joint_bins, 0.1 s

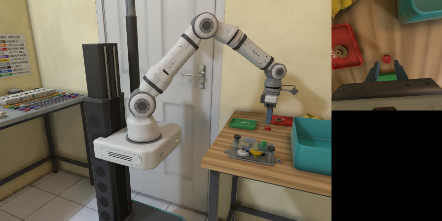R joints -31 35 91 0 54 32, 555 300 870, -1 0 -100, -2 -100 0, 38. Torso joints 405. Base. Camera 594 -821 1236, -44 85 -29, 89 45 -2

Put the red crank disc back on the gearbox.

128 128 128 128 128 126 89 128 128 128 128
